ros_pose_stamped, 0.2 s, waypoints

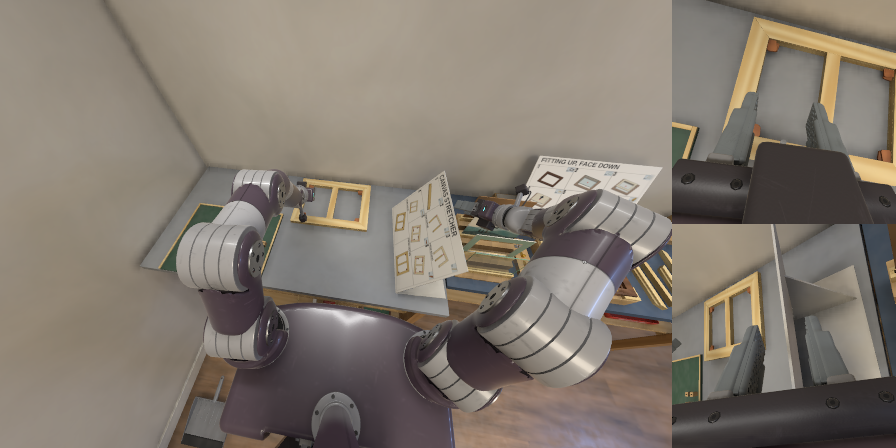R 528 -338 296, 67 40 -63, 5 -87 -50, 40. L 622 228 177, 73 4 -68, 5 -100 0, 48. Base. Camera 13 10 878, 55 9 -83, 15 -99 0
right_pose: {position: {x: 0.5278, y: -0.3381, z: 0.2964}, orientation: {x: -0.899, y: 0.071, z: -0.353, w: 0.250}}
right_gripper: {position: 0.0398}
left_pose: {position: {x: 0.6223, y: 0.2282, z: 0.1768}, orientation: {x: -0.916, y: -0.025, z: -0.400, w: 0.011}}
left_gripper: {position: 0.0480}
base: {forward: 0.0000, left: 0.0000, turn_left: 0.000}

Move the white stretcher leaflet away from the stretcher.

right_pose: {position: {x: 0.5285, y: -0.3295, z: 0.2813}, orientation: {x: -0.899, y: 0.072, z: -0.353, w: 0.249}}
left_pose: {position: {x: 0.5859, y: 0.2806, z: 0.1758}, orientation: {x: -0.914, y: -0.038, z: -0.404, w: 0.013}}
base: {forward: 0.0000, left: 0.0009, turn_left: 0.001}
